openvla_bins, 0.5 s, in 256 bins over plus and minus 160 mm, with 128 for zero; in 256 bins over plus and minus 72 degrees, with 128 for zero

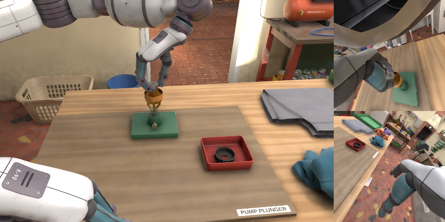R -133 183 372, 0 81 58, 100 -2 3, 119, tips 21 -14 152, 30 130 154, 6 130 155. L -38 -83 795, -1 81 58, 86 -29 42, 19, tips 23 -37 153, 34 -81 155, 8 -72 153. Camera 581, 0 -81 -58

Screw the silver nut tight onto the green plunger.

128 128 128 128 128 128 255 128 128 128 128 128 128 128 128 128 128 130 127 128 126 127 1 129 127 129 128 130 127 128 130 129
